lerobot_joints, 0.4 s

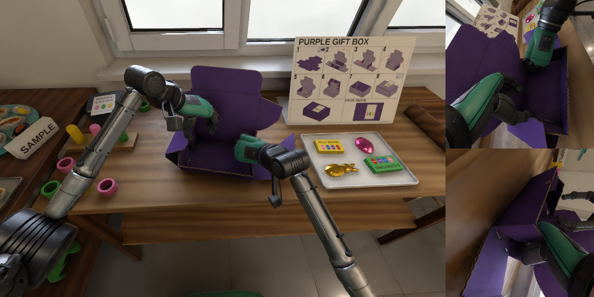R joints 10 12 -17 114 15 -55 -73, 550 -121 33, 73 -30 -61, 29 95 -11, 0, tips 16 39 123, 20 55 124, 4 51 125, -12 48 121, -28 51 109. L joints 48 17 -32 97 47 -83 -27, 551 31 114, 13 6 -99, -42 91 0, 50, tips 14 -14 124, 21 -79 125, 4 -79 125, -13 -79 122, -28 -82 110. Torso joints 215. Base. Head -3 40. Camera 152 -5 501, 66 -5 -75, -6 -100 1
{"right_j1.pos": 10.2, "right_j2.pos": 12.0, "right_j3.pos": -16.6, "right_j4.pos": 114.0, "right_j5.pos": 15.2, "right_j6.pos": -54.8, "right_j7.pos": -73.3, "right_grip.pos": 0, "right_thumb_x.pos": 16.2, "right_thumb_y.pos": 39.5, "right_thumb_z.pos": 123.5, "right_index_x.pos": 20.0, "right_index_y.pos": 55.1, "right_index_z.pos": 124.2, "right_middle_x.pos": 3.8, "right_middle_y.pos": 51.5, "right_middle_z.pos": 125.3, "right_ring_x.pos": -12.3, "right_ring_y.pos": 48.0, "right_ring_z.pos": 121.3, "right_little_x.pos": -27.7, "right_little_y.pos": 51.4, "right_little_z.pos": 108.9, "left_j1.pos": 48.1, "left_j2.pos": 17.0, "left_j3.pos": -32.2, "left_j4.pos": 97.0, "left_j5.pos": 47.4, "left_j6.pos": -83.2, "left_j7.pos": -27.1, "left_grip.pos": 52, "left_thumb_x.pos": 14.4, "left_thumb_y.pos": -14.1, "left_thumb_z.pos": 124.1, "left_index_x.pos": 20.9, "left_index_y.pos": -79.1, "left_index_z.pos": 125.2, "left_middle_x.pos": 4.1, "left_middle_y.pos": -79.0, "left_middle_z.pos": 125.1, "left_ring_x.pos": -13.0, "left_ring_y.pos": -79.3, "left_ring_z.pos": 121.9, "left_little_x.pos": -27.8, "left_little_y.pos": -81.6, "left_little_z.pos": 109.6, "t1.pos": 215.2, "forward.pos": 0.0, "left.pos": 0.0, "turn_left.pos": 0.0, "pan.pos": -3.4, "tilt.pos": 39.8}

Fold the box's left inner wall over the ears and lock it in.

{"right_j1.pos": 10.5, "right_j2.pos": 12.0, "right_j3.pos": -16.7, "right_j4.pos": 113.1, "right_j5.pos": 15.2, "right_j6.pos": -54.6, "right_j7.pos": -73.4, "right_grip.pos": 0, "right_thumb_x.pos": 18.6, "right_thumb_y.pos": 46.1, "right_thumb_z.pos": 121.5, "right_index_x.pos": 20.0, "right_index_y.pos": 52.2, "right_index_z.pos": 123.3, "right_middle_x.pos": 3.9, "right_middle_y.pos": 50.0, "right_middle_z.pos": 124.6, "right_ring_x.pos": -12.0, "right_ring_y.pos": 46.9, "right_ring_z.pos": 120.6, "right_little_x.pos": -27.7, "right_little_y.pos": 51.4, "right_little_z.pos": 108.9, "left_j1.pos": 47.8, "left_j2.pos": 17.2, "left_j3.pos": -32.1, "left_j4.pos": 97.2, "left_j5.pos": 47.1, "left_j6.pos": -83.0, "left_j7.pos": -26.7, "left_grip.pos": 52, "left_thumb_x.pos": 14.6, "left_thumb_y.pos": -14.2, "left_thumb_z.pos": 124.1, "left_index_x.pos": 21.0, "left_index_y.pos": -79.1, "left_index_z.pos": 125.2, "left_middle_x.pos": 4.1, "left_middle_y.pos": -78.9, "left_middle_z.pos": 125.0, "left_ring_x.pos": -13.0, "left_ring_y.pos": -79.5, "left_ring_z.pos": 121.9, "left_little_x.pos": -27.7, "left_little_y.pos": -81.4, "left_little_z.pos": 109.4, "t1.pos": 215.0, "forward.pos": 0.1, "left.pos": 0.0, "turn_left.pos": 0.0, "pan.pos": -3.4, "tilt.pos": 39.8}
